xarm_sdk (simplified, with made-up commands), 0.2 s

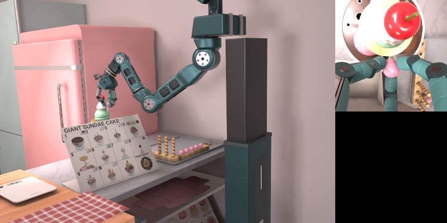R 598 137 324, 27 -16 -95, -51 -86 0, 19, tips 0 -17 152, 15 8 152, -17 10 153. Base. Camera -756 1314 563, 62 -76 -16, -78 -63 -4
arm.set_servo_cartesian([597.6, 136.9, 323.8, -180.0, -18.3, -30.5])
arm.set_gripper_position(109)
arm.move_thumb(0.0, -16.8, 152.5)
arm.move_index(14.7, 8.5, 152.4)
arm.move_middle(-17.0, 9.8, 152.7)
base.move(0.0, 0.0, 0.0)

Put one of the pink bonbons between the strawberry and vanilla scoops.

arm.set_servo_cartesian([615.4, 178.6, 330.1, -181.2, -17.4, -27.7])
arm.set_gripper_position(22)
arm.move_thumb(0.0, -13.6, 151.2)
arm.move_index(9.3, 7.1, 150.0)
arm.move_middle(-11.0, 5.8, 149.6)
base.move(0.2, 0.0, 0.0)
